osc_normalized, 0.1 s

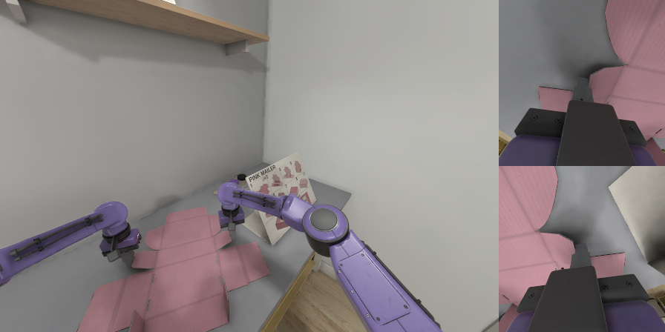R 641 -105 833, 0 0 -100, 2 -100 0, 0. L 630 262 834, 0 0 -100, 3 -100 0, 0. Base. Camera 138 -27 1388, 87 -26 -43, -29 -96 0

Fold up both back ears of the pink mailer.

[0.000, 0.067, 0.059, 0.000, 0.000, 0.000, 1.00, 0.000, -0.062, 0.056, 0.000, 0.000, 0.000, 1.00, 0.000, 0.000, 0.000]
